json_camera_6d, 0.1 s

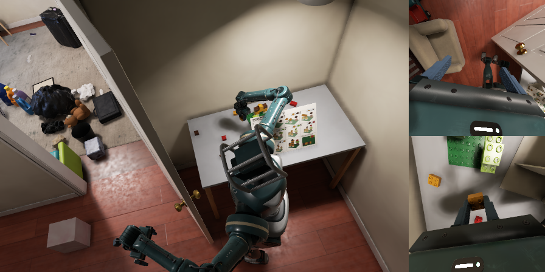R 265 -129 1855, 15 55 82, 64 58 -50, 30. L -227 465 1107, 14 55 82, 20 -83 52, 110. Base. Camera 1625, -14 -55 -82
{"right": {"position": [0.265, -0.129, 1.855], "rotation": [0.752, -0.602, 0.271, 0.643, 0.577, -0.504], "gripper": 0.030}, "left": {"position": [-0.227, 0.465, 1.107], "rotation": [-0.969, -0.090, 0.230, 0.200, -0.832, 0.518], "gripper": 0.110}, "base": [0.000, 0.000, 0.000]}

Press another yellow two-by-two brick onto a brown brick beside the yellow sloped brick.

{"right": {"position": [0.302, -0.172, 1.859], "rotation": [0.839, -0.509, 0.194, 0.525, 0.659, -0.538], "gripper": 0.000}, "left": {"position": [-0.227, 0.465, 1.107], "rotation": [-0.969, -0.090, 0.230, 0.200, -0.832, 0.518], "gripper": 0.110}, "base": [0.000, 0.000, 0.000]}
